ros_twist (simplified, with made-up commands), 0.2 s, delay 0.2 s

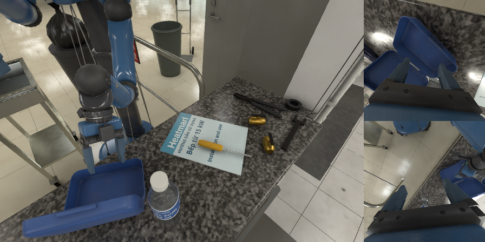R 631 98 1365, 0 0 -100, 0 100 0, 94. L 698 318 1117, 50 3 -87, -64 69 -34, 72. Camera 940 556 1538, -69 -7 -72, -6 100 -3

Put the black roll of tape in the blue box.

right_twist: {linear: {x: 0.000, y: 0.000, z: 0.000}, angular: {x: 0.00, y: 0.00, z: 0.00}}
right_gripper: {position: 0.094}
left_twist: {linear: {x: -0.031, y: 0.241, z: 0.007}, angular: {x: 0.47, y: 0.19, z: -0.62}}
left_gripper: {position: 0.072}
